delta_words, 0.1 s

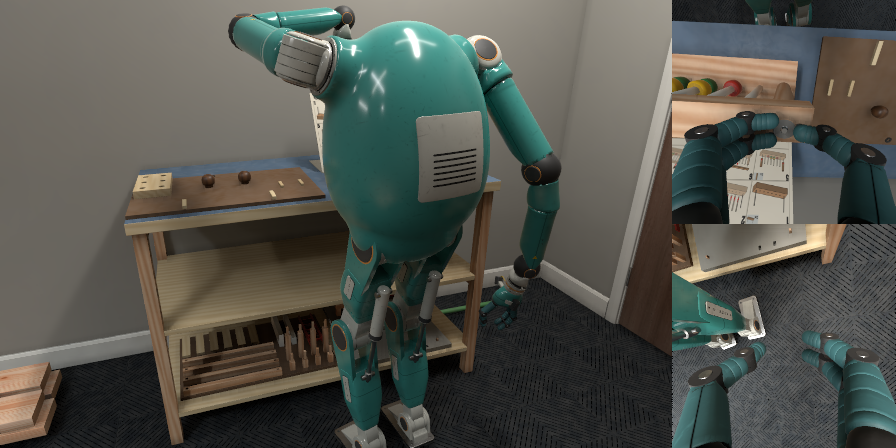R 478 824 1223, -26 94 21, 95 21 23, 39, tips 0 -29 145, 12 28 147, -12 28 147. L 20 170 1476, 0 100 0, -96 0 -29, 15, tips 0 18 130, 12 -13 131, -12 -15 131. Base. Camera 1237, 0 37 93, 100 1 0

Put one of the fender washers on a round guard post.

R right 0 open 1t500500500i500500500m500500500 L down 5 close 15t500496498i500502499m500503499 B500500500
